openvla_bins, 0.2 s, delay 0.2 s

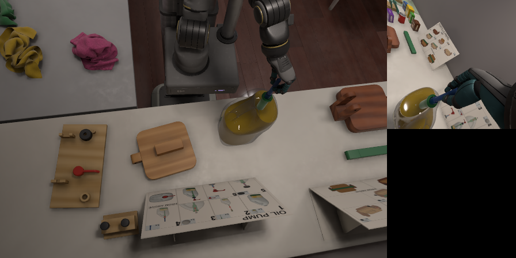R 230 -124 738, -6 32 95, 54 81 -24, 5, tips 13 29 104, 18 47 105, 4 47 105. Base. Camera 1020, 6 -35 -93

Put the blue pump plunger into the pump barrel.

127 129 133 128 128 128 0 128 128 128 128 128 128 128 128 128 128 128 128
